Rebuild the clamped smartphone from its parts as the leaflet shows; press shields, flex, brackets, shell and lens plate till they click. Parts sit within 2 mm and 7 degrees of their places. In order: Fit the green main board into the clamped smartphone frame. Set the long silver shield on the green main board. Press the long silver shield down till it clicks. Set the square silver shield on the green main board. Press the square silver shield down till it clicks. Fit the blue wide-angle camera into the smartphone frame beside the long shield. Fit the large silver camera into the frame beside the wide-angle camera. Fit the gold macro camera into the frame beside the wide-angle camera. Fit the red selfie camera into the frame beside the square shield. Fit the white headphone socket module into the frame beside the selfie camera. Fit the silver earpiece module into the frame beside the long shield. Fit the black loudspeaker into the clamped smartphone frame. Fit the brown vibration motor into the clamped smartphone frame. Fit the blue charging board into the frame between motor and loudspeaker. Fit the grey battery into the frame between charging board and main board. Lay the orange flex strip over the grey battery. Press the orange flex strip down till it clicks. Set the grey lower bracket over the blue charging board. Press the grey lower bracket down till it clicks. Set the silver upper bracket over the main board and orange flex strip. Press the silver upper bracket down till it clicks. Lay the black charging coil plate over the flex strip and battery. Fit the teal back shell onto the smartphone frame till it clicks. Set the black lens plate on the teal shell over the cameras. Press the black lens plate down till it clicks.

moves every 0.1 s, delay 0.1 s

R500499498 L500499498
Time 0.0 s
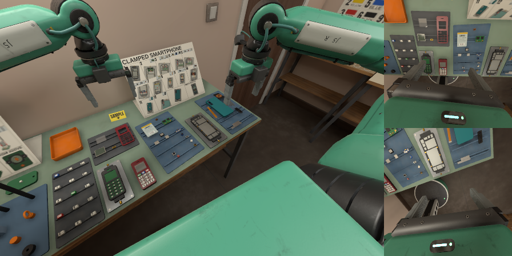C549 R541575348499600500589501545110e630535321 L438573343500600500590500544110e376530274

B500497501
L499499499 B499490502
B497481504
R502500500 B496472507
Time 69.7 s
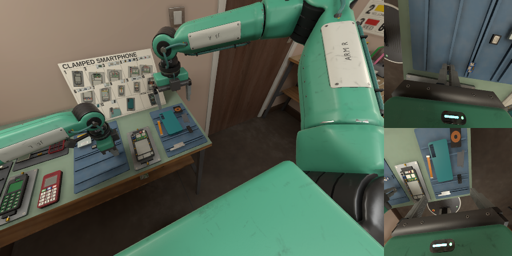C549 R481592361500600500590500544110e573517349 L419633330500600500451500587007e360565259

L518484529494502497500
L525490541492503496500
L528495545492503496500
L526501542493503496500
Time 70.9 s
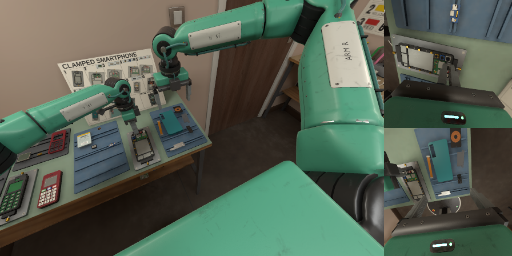C549 R481592361500600500590500544110e573517349 L434630357508598484457518588007e385567285

L499504499
L499504498
L500503498
L500503499
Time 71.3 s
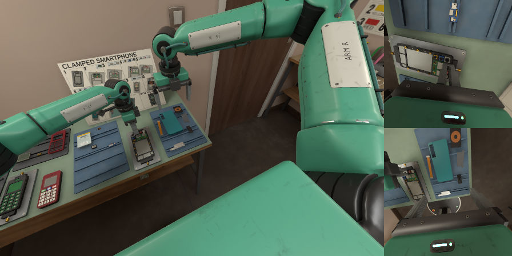C549 R481592361500600500590500544110e573517349 L434632357509598483457519588007e384568285

L500503499
hold
hold
hold
L500499499
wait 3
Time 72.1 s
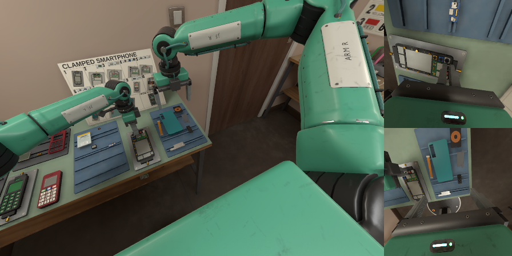C549 R481592361500600500590500544110e573517349 L434632357509598483457519588007e385568285

L500499499500500500503
hold
L500497499
L499491499
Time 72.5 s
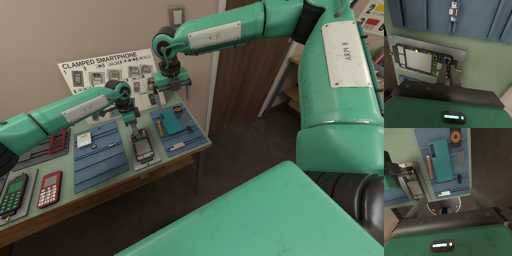C549 R481592361500600500590500544110e573517349 L434632357509598483457519588010e385568285

L494487497501505500500
L482486491503517498500
L469488486505529497516
L459492483507538497500
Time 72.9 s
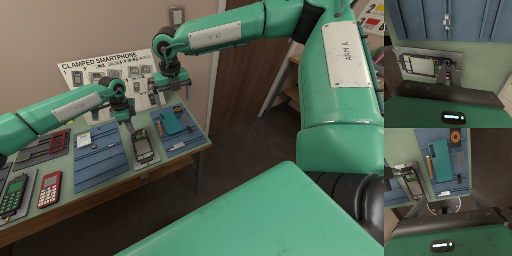C549 R481592361500600500590500544110e572517349 L429627355507599485474516595010e381566282

L456496482508542497500
L454498481507544497500
L454500481506545499500
L455503482506545500500
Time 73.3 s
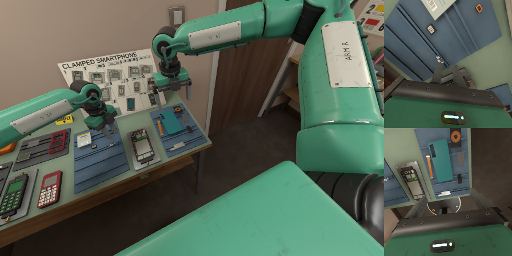C549 R481592361500600500590500544110e573517349 L409626347504600493537505593026e367564269

L456506482505543500500
L462509484504537501500
L473511488503528501500
L487511494502515501500
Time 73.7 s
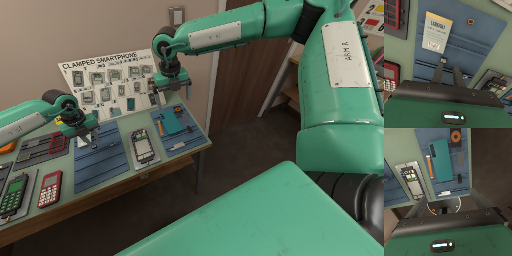C549 R481592361500600500590500544110e573517349 L392629341501600499583500555026e358565256

L497509498
hold
hold
L500499499
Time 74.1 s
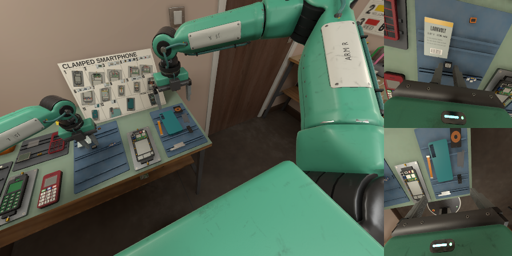C549 R481592361500600500590500544110e573517349 L389633340500600500587500549026e356566253

hold
L500501499
L500504500
L500506500
L501505499
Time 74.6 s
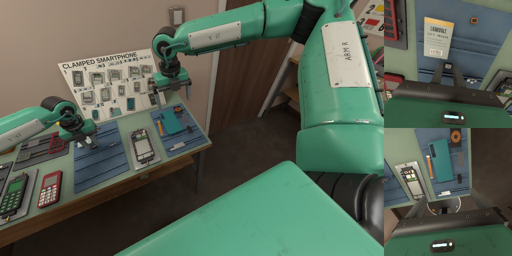C549 R481592361500600500590500544110e573517349 L389634340500600501587500549026e356567253

L501503499
hold
L500500499
L500500499500500500489
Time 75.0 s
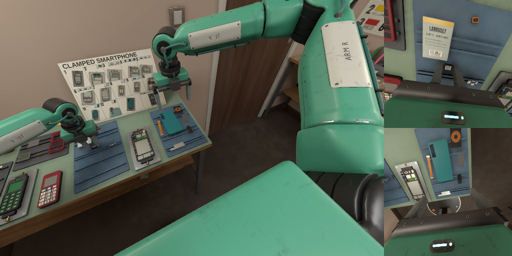C549 R481592361500600500590500544110e573517349 L389636340500600500587500549026e356568253

hold
L501499499
hold
L501499499500500500494
hold
L500501499
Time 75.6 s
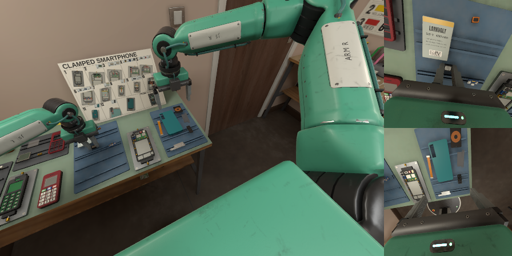C549 R481592361500600500590500544110e573517349 L389636340500600500587500549019e356568253

hold
hold
L500488499
L503477498
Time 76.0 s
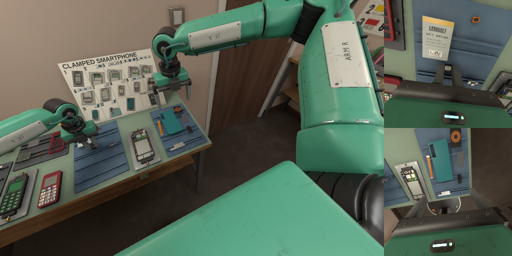C549 R481592361500600500590500544110e573517349 L389636340500600500587500549019e356568253

L518478495500501500500e501489503
L535485491e504492508
L549490487500501500500
L556493484500502500500
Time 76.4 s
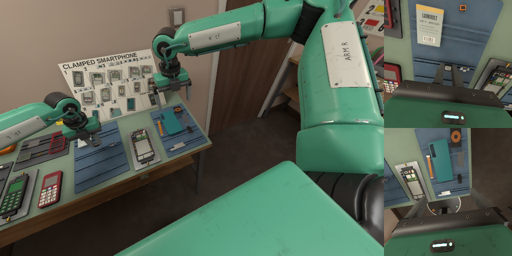C549 R481592361500600500590500544110e573517349 L400628337500600501588500548019e356564254

L558495484
L558497484500501500500
L558499484500502499500
L558501484500502499500
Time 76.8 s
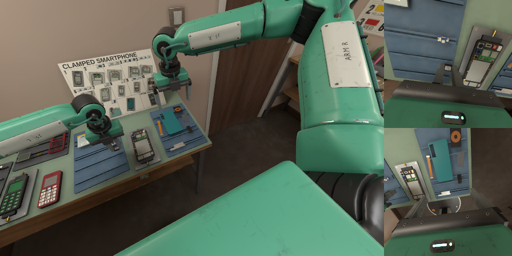C549 R481592361500600500590500544110e573517349 L425626330499600501589500546019e361564261

L551504486
L541507488500501500500
L523509492
L507508497
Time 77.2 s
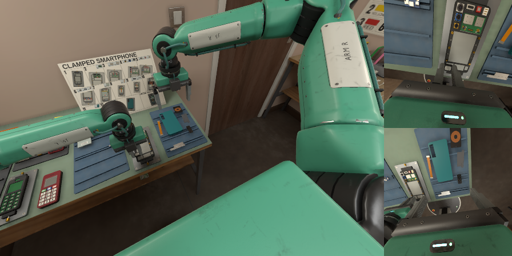C549 R481592361500600500590500544110e572517349 L446630325499600501590500544019e370567272

L500504499
hold
hold
hold
L500502499
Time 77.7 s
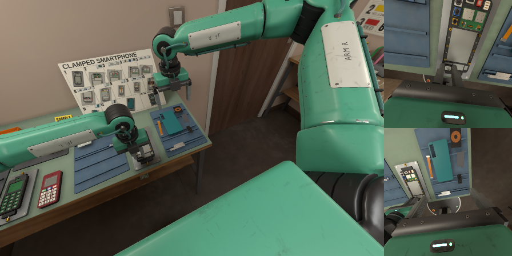C549 R481592361500600500590500544110e573517349 L446631325500600501590500544019e370568272

L500504499
L500504499
L500503499
L500503499
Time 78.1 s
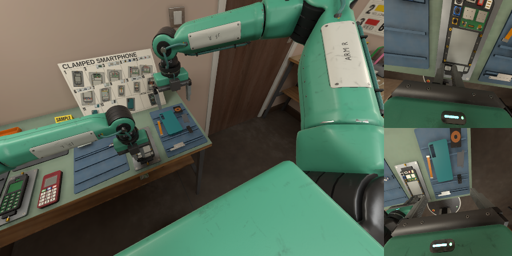C549 R481592361500600500590500544110e573517349 L446633325500600501590500544019e370569272

L500503499
hold
hold
hold
L500499499
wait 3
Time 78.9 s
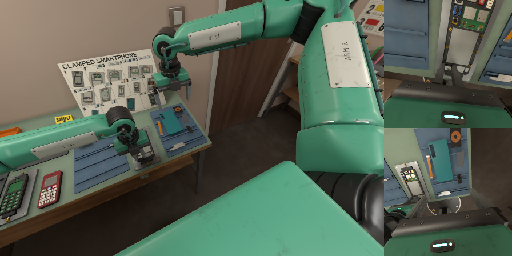C549 R481592361500600500590500544110e573517349 L446633325500600501590500544019e370569272

L500499499500500500510
L500499499500500500503
L500497499
L500490499
L494485503500495500500
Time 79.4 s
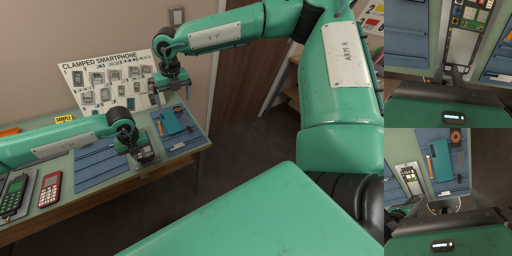C549 R481592361500600500590500544110e573517349 L446633325500600501590500544022e370569272

L480486513500483500500
L465489523500471500493
L454492530500461500500
L449495533500457500500
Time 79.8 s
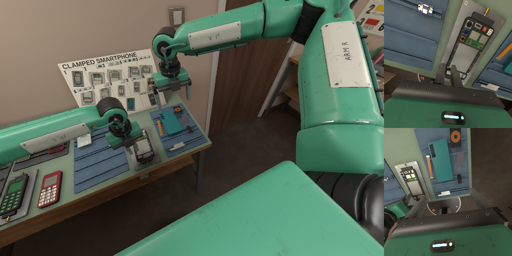C549 R481592361500600500590500544110e572517349 L437627331500600500576500565015e367566270

L448497534500456500500
L447498534501455500500
L448500534501455501500
L448502534501456501500
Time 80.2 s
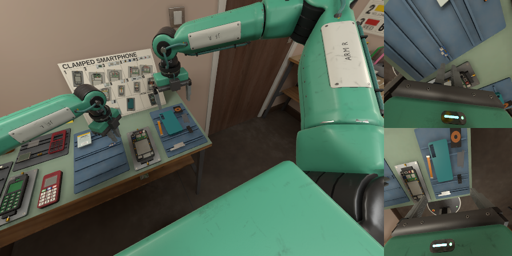C549 R481592361500600500590500544110e573517349 L415626346501600500519500598015e365566267

L448504535501456501500
L451506534501457500500
L456508530501462500500
L468510521500472501500
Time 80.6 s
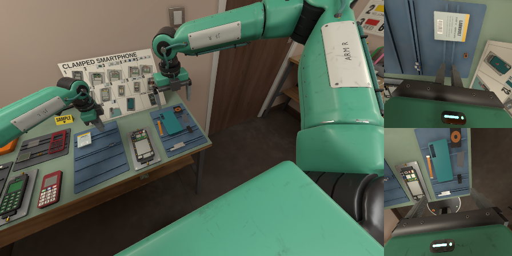C549 R481592361500600500590500544110e573517349 L392628361501600500453501589015e369567271

L484511510500486501500
L497509502501497501500
hold
hold
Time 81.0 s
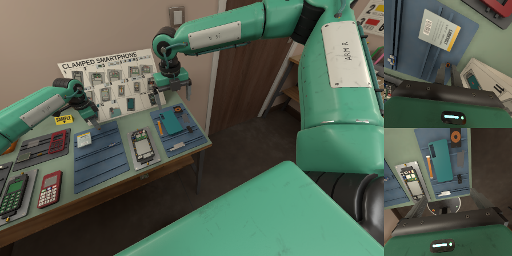C549 R481592361500600500590500544110e573517349 L383633367501600500432501574015e373570274

L501499499
hold
hold
L501503499500506500500
L501507500501510500500
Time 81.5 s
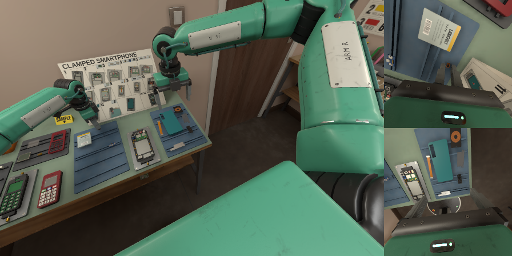C549 R481592361500600500590500544110e573517349 L383633367500600500433500574015e373570274

L501507500501507500500
L500504499500503501500
hold
L500500499500500500500
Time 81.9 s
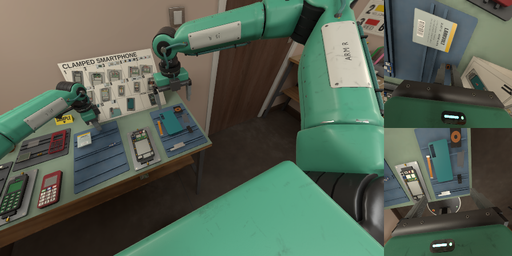C549 R481592361500600500590500544110e573517349 L383636367500600501440499580015e373571274

L500499499500500500492
hold
hold
hold
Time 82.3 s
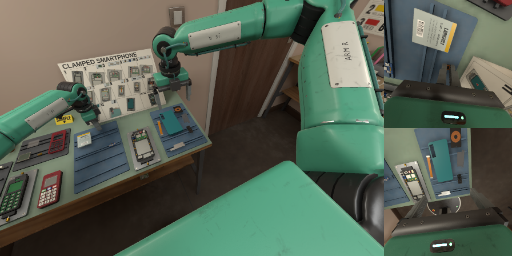C549 R481592361500600500590500544110e573517349 L383636368500600500441499580008e373571275

L500499498500500500497
L500500498500500500504
L500501499
L500501499
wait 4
L501488499
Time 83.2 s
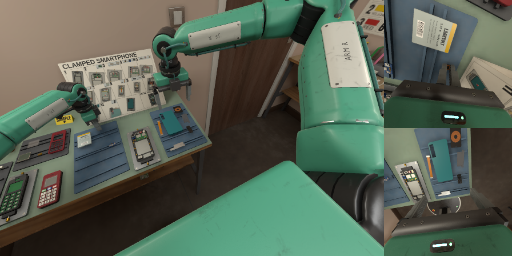C549 R481592361500600500590500544110e573517349 L383636367500600500441499580008e373571275

L503477498500501500500
L516478491500510500500
L532487483500521500500
L543492477500529500500
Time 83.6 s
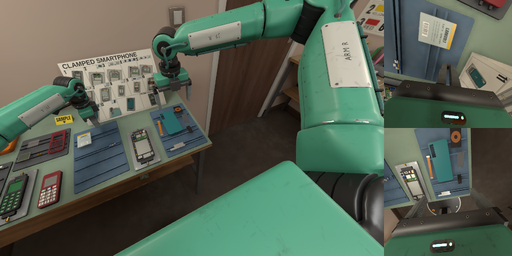C549 R481592361500600500590500544110e573517349 L386630366500600501446499584008e372568273

L549493474500534499500
L552495473499536499500
L552496473499535500500e501498501
L553497473500536500500e504497505
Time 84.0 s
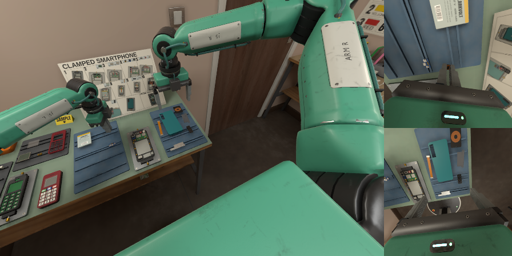C549 R481592361500600500590500544110e573517349 L409627354499600501498499600008e368567270

L554497472500537499500
L554499472499536499500
L553500473499536500500
L553501473499536500500
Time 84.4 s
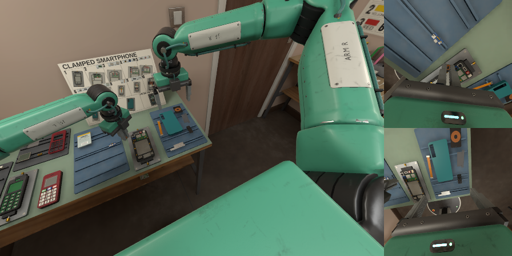C549 R481592361500600500590500544110e573517349 L430626344500600501545499589008e370566272

L551502474500534500500
L546504476500531499500
L537506480499526499500
L521507488499515500500
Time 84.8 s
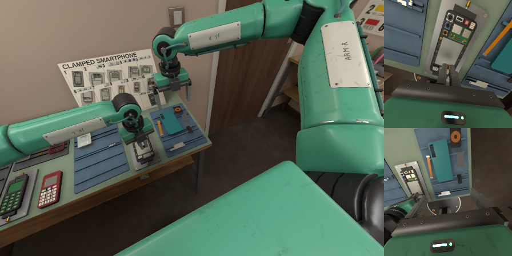C549 R481592361500600500590500544110e572517349 L454628332500600501586500551008e378568280

L506507496500504500500
L500505498
hold
L500499499
